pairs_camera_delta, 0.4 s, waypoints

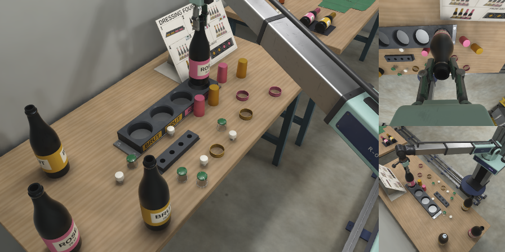R 40 -381 1223, 0 72 70, 61 -55 56, 35. Camera 911, 0 -71 -70

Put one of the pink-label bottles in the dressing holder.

position x=+0 y=+23 z=+23 rotation rx=+0.1 ry=+0.0 rz=+0.0 grip=-11
